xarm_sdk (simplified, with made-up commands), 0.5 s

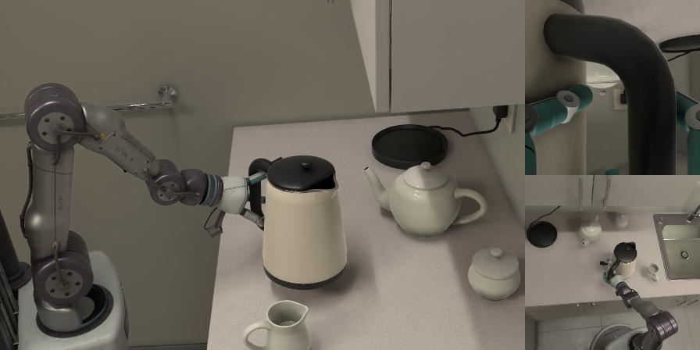R 473 20 132, 88 4 -47, 22 85 48, 70, tips 0 -23 122, 21 12 122, -67 39 119. Camera 206 -1058 913, 19 82 -54, 96 -28 -9
arm.set_servo_cartesian([473.3, 20.1, 132.1, 134.6, 47.7, 128.8])
arm.set_gripper_position(496)
arm.move_thumb(0.0, -23.1, 122.3)
arm.move_index(20.8, 12.0, 122.3)
arm.move_middle(-67.0, 38.7, 118.6)

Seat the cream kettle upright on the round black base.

arm.set_servo_cartesian([471.9, 118.1, 135.9, 133.4, 49.4, 141.5])
arm.set_gripper_position(652)
arm.move_thumb(0.0, -43.7, 125.3)
arm.move_index(22.3, 13.3, 123.0)
arm.move_middle(-76.8, 44.6, 110.7)
